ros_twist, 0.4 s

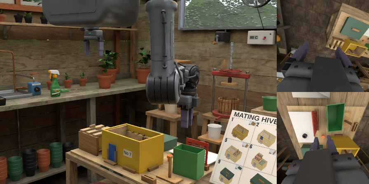R 360 -171 1001, 1 1 -100, -100 -10 -1, 30. L 433 456 1264, 0 0 -100, 0 -100 0, 94. Base. Camera -721 -776 1338, 77 61 -17, 62 -78 1

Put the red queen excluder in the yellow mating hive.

right_twist: {linear: {x: 0.070, y: -0.074, z: -0.114}, angular: {x: 0.01, y: 0.03, z: -0.45}}
right_gripper: {position: 0.030}
left_twist: {linear: {x: 0.000, y: 0.000, z: 0.000}, angular: {x: 0.00, y: 0.00, z: 0.00}}
left_gripper: {position: 0.094}
cmd_vel: {linear: {x: 0.000, y: 0.000}, angular: {z: 0.000}}
